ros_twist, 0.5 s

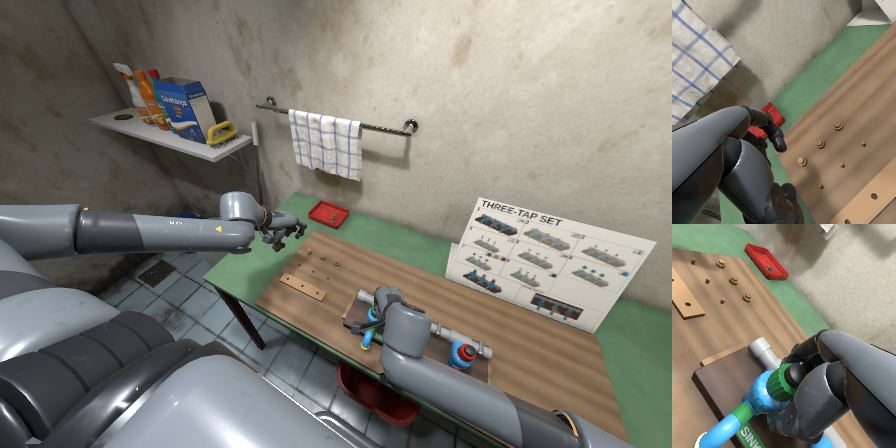R 414 61 104, 1 0 -100, 92 39 1, 30, tips 15 24 123, 26 74 125, 6 65 123, -13 42 57. L 456 386 183, 1 1 -100, -99 16 -1, 22, tips 17 -19 107, 26 -73 109, 6 -44 74, -13 -40 66. Base. Camera 122 38 704, 63 35 -69, 48 -88 0

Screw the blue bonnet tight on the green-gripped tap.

right_twist: {linear: {x: 0.006, y: -0.014, z: 0.000}, angular: {x: 0.00, y: -0.01, z: -0.03}}
right_gripper: {position: 0.014}
right_thumb: {thumb_x: 0.000, thumb_y: -0.004, thumb_z: 0.002}
right_index: {index_x: 0.000, index_y: 0.000, index_z: 0.000}
right_middle: {middle_x: 0.000, middle_y: 0.000, middle_z: 0.000}
right_ring: {ring_x: 0.000, ring_y: 0.002, ring_z: -0.002}
left_twist: {linear: {x: 0.000, y: 0.000, z: 0.000}, angular: {x: 0.00, y: 0.00, z: 0.00}}
left_gripper: {position: 0.022}
left_thumb: {thumb_x: 0.000, thumb_y: 0.000, thumb_z: 0.000}
left_index: {index_x: 0.000, index_y: 0.000, index_z: 0.000}
left_middle: {middle_x: 0.000, middle_y: 0.000, middle_z: 0.000}
left_ring: {ring_x: 0.000, ring_y: 0.000, ring_z: 0.000}
cmd_vel: {linear: {x: 0.000, y: 0.000}, angular: {z: 0.002}}
